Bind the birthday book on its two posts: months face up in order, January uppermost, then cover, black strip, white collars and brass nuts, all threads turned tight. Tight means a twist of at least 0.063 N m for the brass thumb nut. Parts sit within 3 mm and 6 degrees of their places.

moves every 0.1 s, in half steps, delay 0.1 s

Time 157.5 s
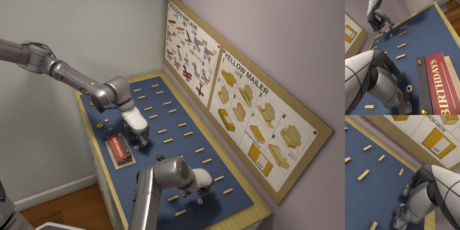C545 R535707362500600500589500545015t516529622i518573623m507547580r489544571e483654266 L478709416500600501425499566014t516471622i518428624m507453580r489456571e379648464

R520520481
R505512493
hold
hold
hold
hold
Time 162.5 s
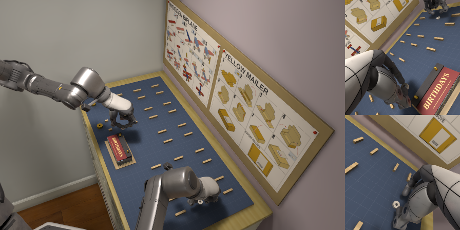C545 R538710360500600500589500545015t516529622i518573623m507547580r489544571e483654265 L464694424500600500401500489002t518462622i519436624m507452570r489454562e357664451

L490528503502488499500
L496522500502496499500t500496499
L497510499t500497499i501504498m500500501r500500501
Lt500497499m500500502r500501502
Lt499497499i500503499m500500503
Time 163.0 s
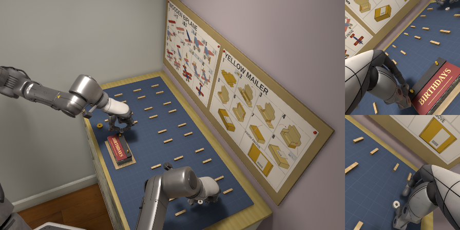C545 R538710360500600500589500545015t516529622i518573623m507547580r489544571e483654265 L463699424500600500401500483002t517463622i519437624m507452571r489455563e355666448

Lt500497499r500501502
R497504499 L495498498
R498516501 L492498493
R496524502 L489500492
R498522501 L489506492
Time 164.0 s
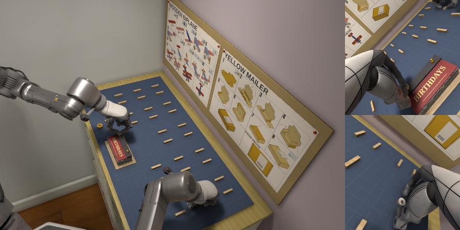C545 R538716360500600500589500545015t516529622i518573623m507547580r489544571e481656267 L461701423500600500401500484002t518462622i519436624m507452573r489456565e354667447

L497512499t499497499
L497512499t499497499
L497508499t499497499i501504498
L497504499t499497499
Lt499497499
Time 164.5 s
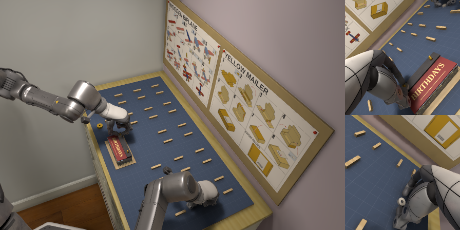C545 R538716360500600500589500545015t516529622i518573623m507547580r489544571e481656267 L461704423500600500401500484002t518462622i519437624m507452573r489456565e353667446

Lt499497499
Lt499497499
Lt499497499
Rt500503500i500497500 Lt499498499i500502499
Rt501505500i501496500 Lt500501500i500501500
Rt501505500i501496500 Li500499500
Rt501505500i501496500
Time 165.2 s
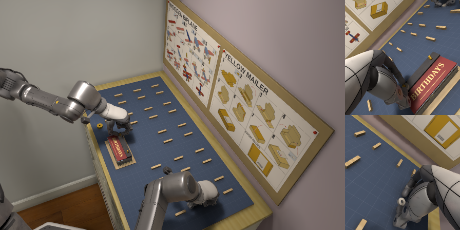C545 R538716360500600500589500545008t517533622i519569623m507547580r489544571e481656267 L461704423500600500401500484003t517463622i519436624m507452573r489456565e353667446

Rt501505500i500496500 Lt500502500i500497500m500500502r500500501
Rt501505500i500496500 Lt499506500i499494500r500501504
Rt501505500i500496500 Lt499507500i499493500m500500502r500501505
Rt500501500i500499500 Lm500501505
Rt500503498i500496498m500500498r500500498 Lm500501505r500500503
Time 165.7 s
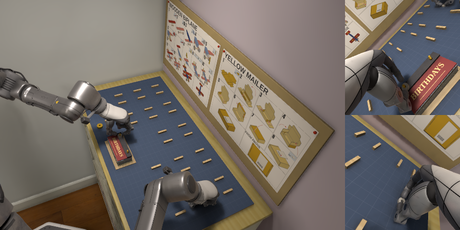C545 R538715360500600500589500545003t517538623i518566624m507547580r489544571e481656267 L461704423500600500401500484013t516470622i518429624m507453576r489457570e353667446

Rt500504498i501496498m500500496r500500497
R496494502t500505498i501495498r500500497 L496496504500498500500
R495482503t500505499m500500497r500500497 L488490511500492500500m500500501
R482466509t500505499m500500497r500500497 L475486522500482500500
R463450521t500503499i500497499m500500497r500500497 L463484534500472500500
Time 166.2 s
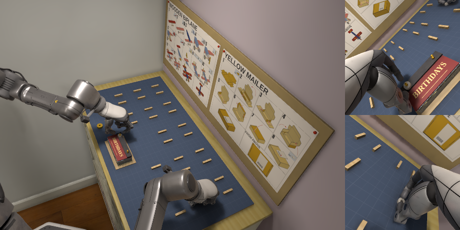C545 R537712361500600500589500545002t518538622i519565623m507547575r489544567e481655266 L459703425500600500403500477013t516471622i518428624m507453580r489457571e350668446

R442446536t500502499r500501498e504504516 L455486545500466500500
R424452549m500501499e501512529 L452492547500464500500
R414462557t500503499 L453496548500462500500
R411470558 L453496548502462499500
R408474557t500504499i501496499 L452498547503462501500
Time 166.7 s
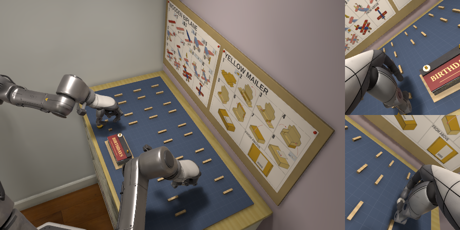C545 R518701373501600500589499545002t518538622i519565623m507548572r489545565e479660274 L447701437501600499415500447013t516471622i518428624m507453580r489457571e340670441

R408480557t500504499i501496498m500500499r500501499e483530560 L454500546501464502500
R409484559t500505499i501495498m500500498r500501498e481528565 L454502546501464502500e475504486
R407488560t500505499e476528568 L454504546501462502500e477504485
R406492558t500505498e471528571 L455508545502462499500e478504482
R406494558t500505498m500500499r500500499e467526573 L455514545502464499500
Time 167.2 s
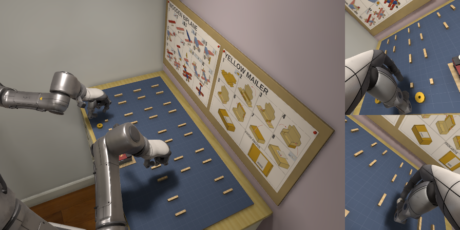C545 R493697389500600500589500545002t518538623i519565624m507548571r489546563e473668291 L435702449501600499438500421013t516471622i518428624m507453580r489457571e332671436

R413498555e465522569 L463518537501470502500
R421502549e466518562 L475522522501480502500
R438506538e472514547 L489518510
R459510525 L496508502
R478510513
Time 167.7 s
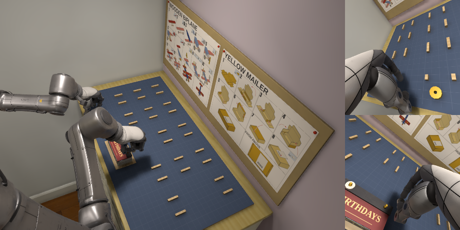C545 R474699401500600500589500545002t518538622i519565624m507548570r489546562e464672305 L429706456500600500451500413013t516471622i518428624m507453580r489457571e329672433

R492504502t500503499i500496499 L500498496500498500500
Rt500503499i500497499m500500502r500500502
Rt500503499r500499502
Rt500503499m500500503r500499502 L499498498
Rt500503499
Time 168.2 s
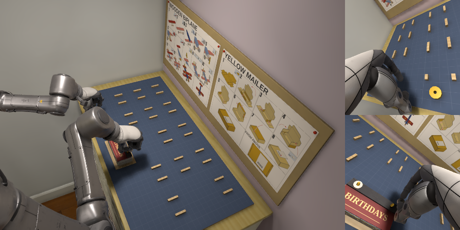C545 R474699401500600500589500545002t518538622i518565624m507548573r489545564e464673305 L429706455500600500452500412013t516471622i518428624m507453580r489457571e329672432

hold
R500500496 L501498497
R502500495
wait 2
R499498498
hold
Lt499503503i500495504m499500504
Lt497513510i500483511m499496522
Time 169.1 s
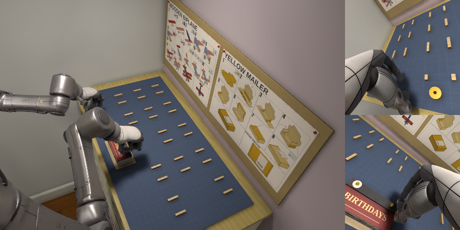C545 R474699401500600500589500545002t518538622i518565624m507548573r489545564e464673305 L429706455500600500452500412014t516471622i518428624m507453580r489457571e329672432

Lt494528512i503470511m498474545
Lt494532507i507468505m500449546
Lt496525501i506482501m501441529
Lt498513498i505491498m502464508
Lm501482501
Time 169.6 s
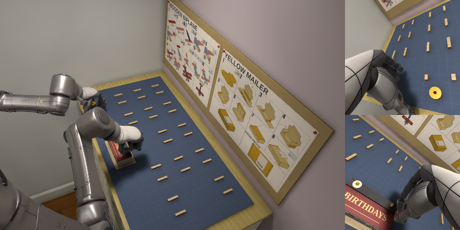C545 R474699401500600500589500545002t518538622i518565624m507548573r489545564e464673305 L429706455500600500452500412097t509507634i524390636m506398636r489457571e329672432

Li501497499
R497498499 Lt500499500i500498499m500504500
R492498502 Lt501496501i500501500m500510500
R485498505t499503499r500500501 Lt501493501i500505500m500511500
R483502506 Lt502491500i501505499m500510500
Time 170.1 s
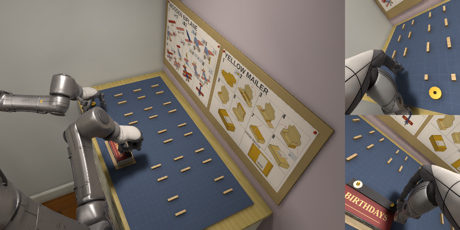C545 R472699401500600500589500545002t518538622i518565624m507548573r489545564e463673306 L429706455500600500452500412091t509505634i525397638m507398635r489457571e329672432

R487508505t499503499 Lt502490500m500510500
R491508500t499503499 Lt502491500i500501498m500511500
R496506497t499503499 Lt501491500i500503499m500511500
R499506498t499503499 Lt502490500i500507499m500511500
R499510498t499503499 Lt502490500i500510500m500511500
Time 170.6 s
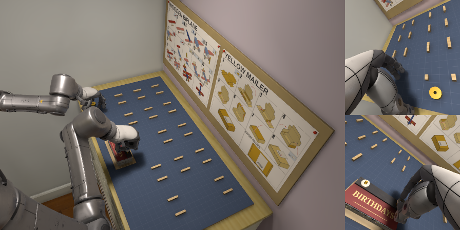C545 R471701402500600500589500545002t518538622i518565624m507548573r489545565e461674306 L429706455500600500452500412067t512492634i525402636m506414635r489457571e329672432

R499512498t499503499 Lt502490500i500510500m500505500
R501512497t499503499i501496498 Lt502490500i500510500m500505500
R501510497t499503499 Lt501491500i500510500
Rt499503499 Lt500497500
R498500496502502499500t499503499 Lt500497500i500505500
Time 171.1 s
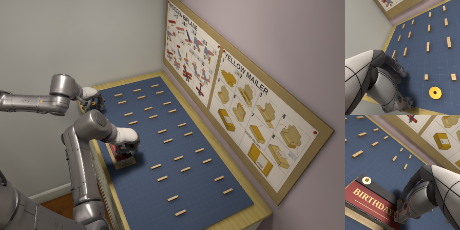C545 R471704402500600500589500545002t518538623i519565624m507548573r489545565e461674306 L429706455500600500452500412039t514477634i525418636m506423635r489457571e329672432

Rt499503499 Lt500500499i500501500
Rt499503499 Lt500495499i500503499m500503499r500500498
Rt499503499 Lt500501500i500501500m501500500r501500500
Rt499502499i500498499 Lt500497500i500503500m500502500r500500499
Rt500501500i500499500 Lt500493499i500504499m500503499r500499498
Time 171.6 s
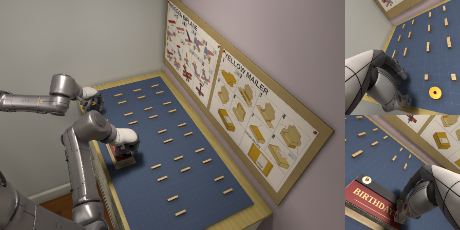C545 R471704402500600500590499544002t518538623i519564624m507548573r489545565e460674305 L429706455500600500452500412034t514474634i525423635m507425635r490457571e329672432

Rt500499500i500501500 Lt500501500i500501500m500499500r500500501
hold
Rt500498500i500502500 L500498496m500497501
Rt499495500i499505500m500500503r500499503 L502496490
R501498497t499492500i499508500m500499505r500499504 L506494481
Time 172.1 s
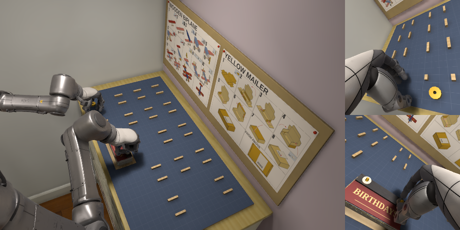C545 R471704402500600500590499544006t517536623i519567624m507548574r489544566e460674305 L429706455500600500452500412035t514475634i525424635m507424635r490457571e330673432

R504496491500492500500i499506500m500499505r500499504 L515494468
R508492480500484500500m500500504r500500503e529488472 L520494456
R513486469500474500500r500500502 L522494451
R517484462500468500500 L522498451
R518482460500464500500 L515504463
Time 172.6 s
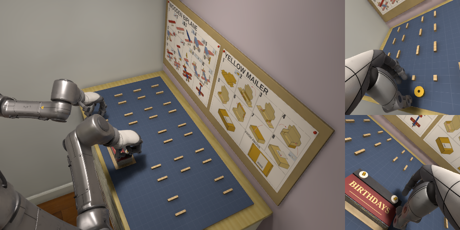C545 R473702397501600500581499559015t516529623i518573624m507547580r489544571e468671297 L434705445500600500452500412035t514475634i525424635m507424635r490457571e336676427

R518482460501464502500 L509506478
R518482460501464502500 L503504492
R518482460500464500500e553452435
R520482459500462500500
R520484459500464500500
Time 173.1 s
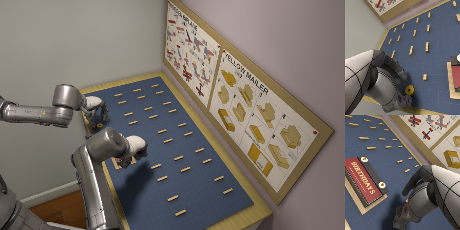C545 R479698387501600500556499583015t516529623i518573624m507547580r489544571e481660279 L436707442500600500452500412035t514475634i525424635m507424635r490457571e337677425

R518484460501464502500
R518482460501464502500
R518484460500464500500
R518486460498464501500
R518486460498462501500
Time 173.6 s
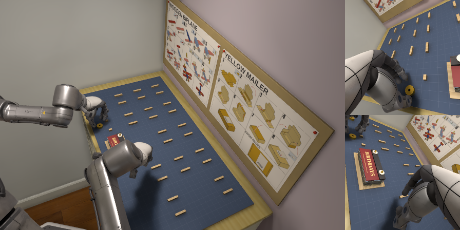C545 R484694376501600500526500597015t516529623i518573624m507547580r489544571e491644264 L436707442500600500452500412035t514475634i525424635m507424635r490457571e337677425

R519486461500464500500
R519488461501464502500
R517492462501466502500
R513498469498472501500
R510504479498482501500
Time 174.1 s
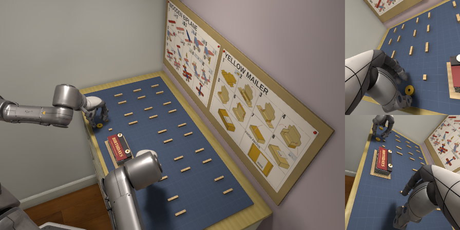C545 R489692366501600500495500600015t516529623i518573624m507547580r489544571e499625255 L436707442500600500452500412035t514475634i525424635m507424635r490457571e337677425

R504502491500490500500
hold
L497498499
hold
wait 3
R495498503 L496500502
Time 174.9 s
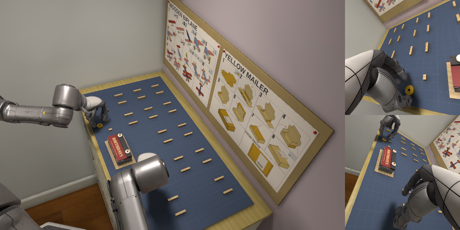C545 R490692365500600500491500600015t516529623i518573624m507547580r489544571e500622255 L436706442500600500452500412035t514475634i525424635m507424635r490457571e337677425

hold
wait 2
Rt500499500i500501501m500500501
Rt498493506i500510508m499501512
Rt496480511i501524512m498515537
Rt494468510i505532509m499539549
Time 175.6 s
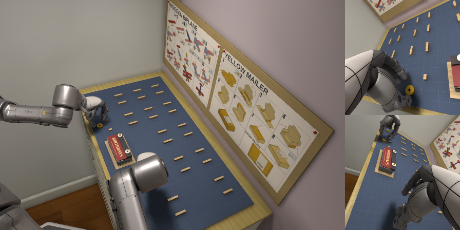C545 R489692366500600500491500600031t514521630i517586633m506549597r489544571e500623255 L436707442500600500452500412035t514475634i525424635m507424635r490457571e337677425

Rt495471504i506523503m499560538
Ri506510499m501543516
Rt499492498i504505499m501526502
Ri502504499m501511500
hold
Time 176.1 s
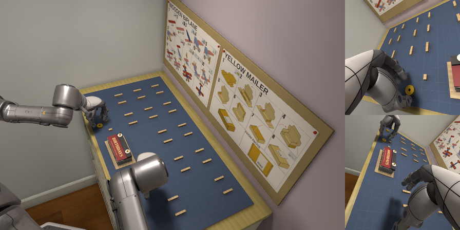C545 R489692366500600500491500600104t509491633i525612635m506610635r489544571e500622255 L436707442500600500452500412035t514475634i525424635m507424635r490457571e337677425

Rt500499500
Rt501505501i500496501m501496500 L497502499
Rt501509501i500492501m501492500 L500512500
Rt502511500i500490500m500490500 L500522500
Rt502510500i500490500m500490500 L500522500
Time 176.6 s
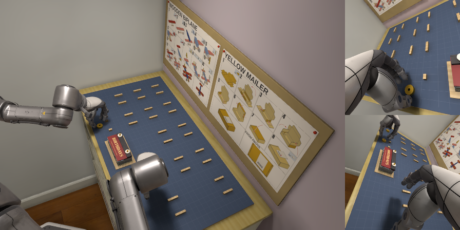C545 R489692366500600500491500600092t510497634i525605636m507606635r489544571e500622255 L436708442500600500452500412035t514475634i525424635m507424635r490457571e337677424

Rt502510500i500490500m500489500 L498518501
Rt502510500i500490500m500489500 L497512499
Rt502511500i500490500m500489500 L497506499e499498507
Rt502511500i500490500m500490500 L497502499
Rt502510500i500489500m500489500
